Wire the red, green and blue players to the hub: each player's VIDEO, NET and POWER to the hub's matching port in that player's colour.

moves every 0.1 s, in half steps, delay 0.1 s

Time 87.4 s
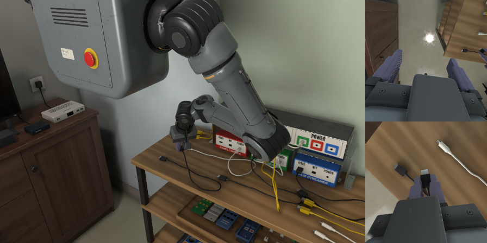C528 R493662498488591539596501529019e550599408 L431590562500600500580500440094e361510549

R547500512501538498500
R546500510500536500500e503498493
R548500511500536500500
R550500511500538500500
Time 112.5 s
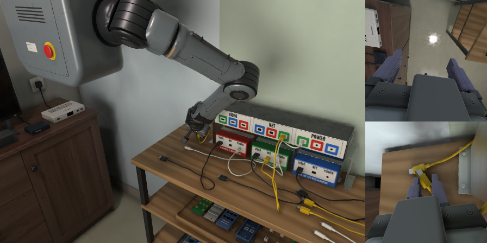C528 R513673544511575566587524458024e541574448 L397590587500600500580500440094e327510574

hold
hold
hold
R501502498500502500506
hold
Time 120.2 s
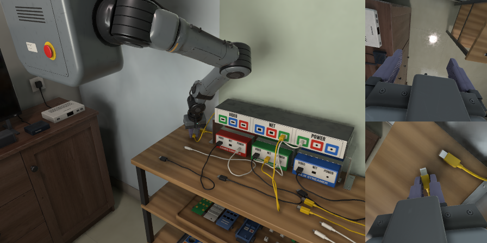C528 R505675546493591541598500518018e539565466 L397590587500600500580500440094e326510574

R500500500521502503500
hold
hold
hold
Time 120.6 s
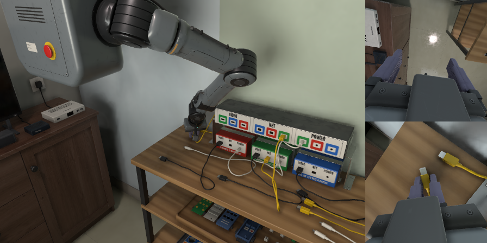C528 R505675546492584554599500515018e541567458 L397590587500600500580500440094e327510574

hold
hold
hold
R500498500500502500491
R500498500500502500491
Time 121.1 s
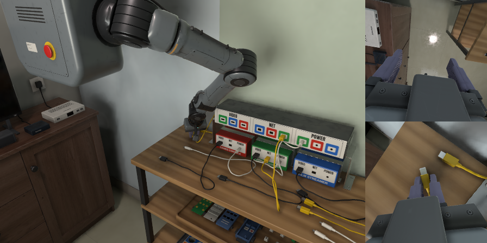C528 R505675546492584554599500515018e541567458 L397590587500600500580500440094e327510574

R500500500500500500491
hold
R500500500500500500493
R500500500500500500493
R498496499500500500493
R495476496e511482496
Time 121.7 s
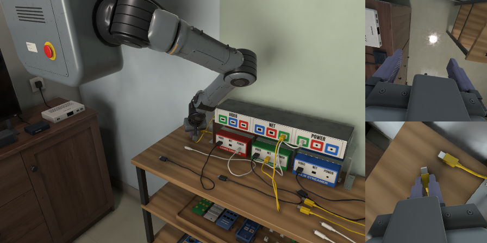C528 R505675546492584554599500515014e541567458 L397590587500600500580500440094e327510574

R494452489e521470488
R500438471498506499500e528464471
R504436451496514500500e531464455
R513450431494522499500e528472442
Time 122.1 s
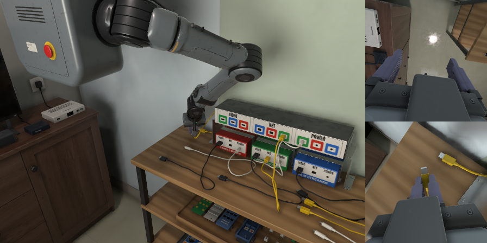C528 R505666543493584554599500513014e545562455 L397590587500600500580500440094e327510574

R524468418493528501500e525476435
R529480412491532500500e519482434
R534486414491534500500e515484439
R538492421490536502500
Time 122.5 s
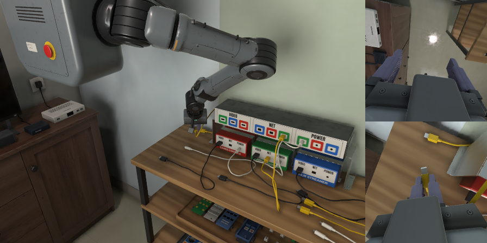C528 R509657526503587550600500493014e551556441 L397590587500600500580500440094e326510574

R544498428490534502500
R548506436490534502500
R553514441490534502500
R557518447492534503500e503488469
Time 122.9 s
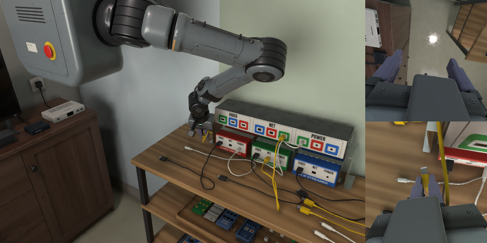C528 R518657510514590541594500467014e552554429 L397590587500600500580500440094e326510574

R561522453492532503500
R560530468492530503500
R555536481494526504500
R540534498497514503500
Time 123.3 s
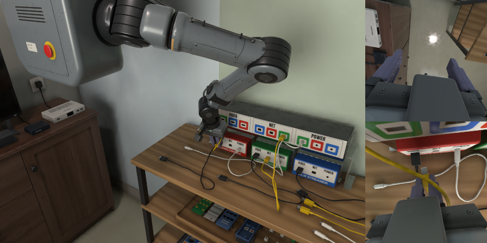C528 R531662500521593531584500445014e552553424 L397590587500600500580500440094e327510574

R527528512
R513516515500502500500
hold
hold
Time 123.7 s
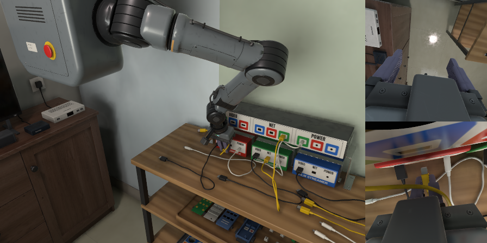C528 R538668501521594528580500439014e552555427 L397590587500600500580500440094e327510574

hold
hold
hold
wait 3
R505498504497498501500
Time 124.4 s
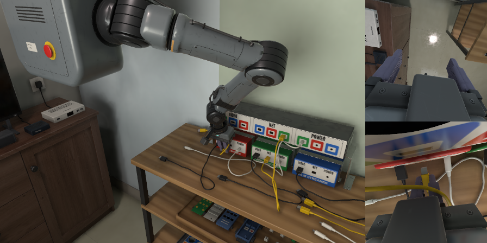C528 R538668501522593528579500439014e552555427 L397590587500600500580500440094e327510574

R507498510497498503500
R509498513
R509498513
R509498513501500498500
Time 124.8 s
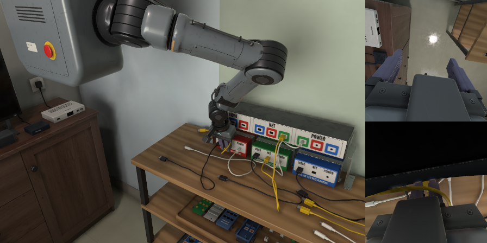C528 R539668503520594527580500440014e552555428 L397590587500600500580500440094e327510574

R511496514
R512494517503500497500e503494508
R515492520
R516490523506502496500
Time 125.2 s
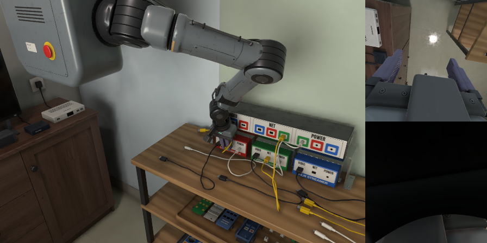C528 R541668505521594527580500440014e552555430 L396590587500600500580500440094e327510574

R519490526
R524488530507500494500
R525486533509500495500
R525486533
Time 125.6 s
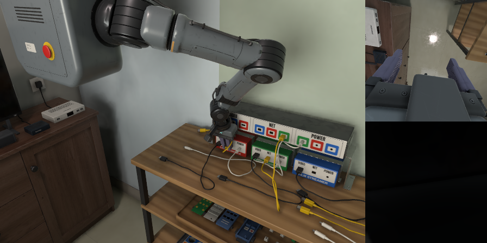C528 R541668505520594527581499441014e552555431 L396591586500600500580500440094e327510574

hold
R513490519504502495500
R508492512503502497500
R503496503501500498500
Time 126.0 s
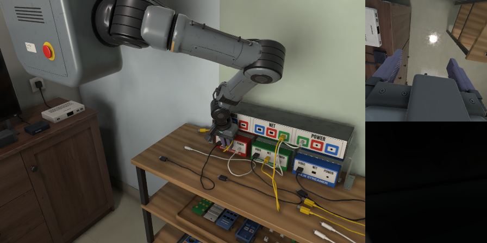C528 R542668506521594527580500440014e552555431 L396590587500600500580500440094e327510574

R498498499500500500500
R496498498499500502500
hold
hold
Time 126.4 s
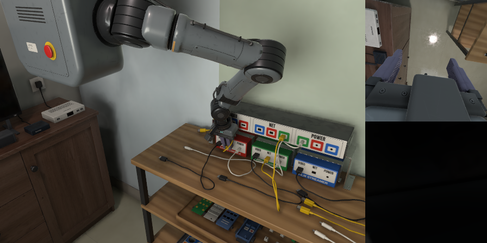C528 R542668506520594526580500440014e552555431 L397590587500600500580500440094e327510574

R498500499500500500510
hold
hold
R497500497
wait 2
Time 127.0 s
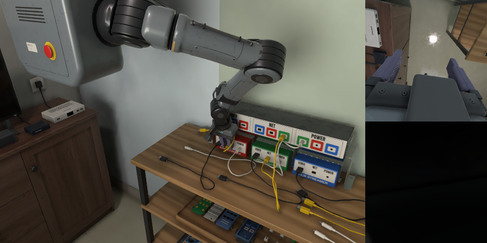C528 R541668506520594526580500440024e552556431 L397590587500600500580500440094e327510574

R501496498
R493476492
R483452484500496500500
R470432484497488501500e513460477
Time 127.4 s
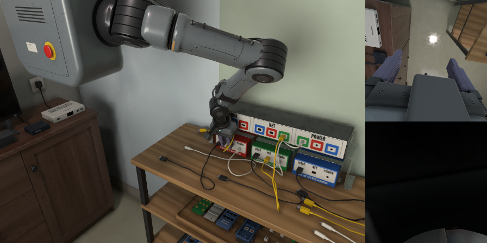C528 R540664504520594526580500440024e552555430 L397590587500600500580500440094e327510574

R458424490497480503500
R451428502494472504500
R448440509491468505510
R449456521492466503500
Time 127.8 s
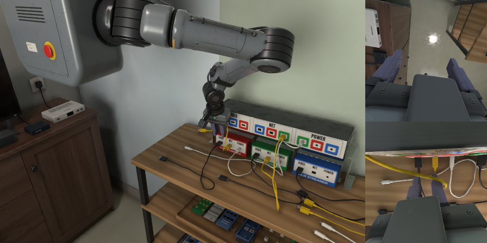C528 R531648503514595526589500455024e554547426 L397590587500600500580500440094e327510574

R453474531490464502500
R459490538490464502500
R462500544491466500500e494500572
R462506544489466500500e491500577
